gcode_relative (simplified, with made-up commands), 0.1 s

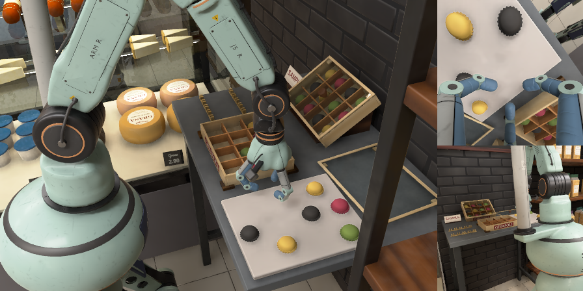R 363 -92 47, 0 1 -100, -27 96 1, 46, tips 0 -31 132, 27 15 133, -26 15 133. Base. Camera 106 -757 732, 17 77 -61, 96 -27 -7

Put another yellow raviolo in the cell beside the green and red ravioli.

G91 G1 X-1.0 Y-24.4 Z-0.4 A0.0 B0.0 C0.0 S45.4
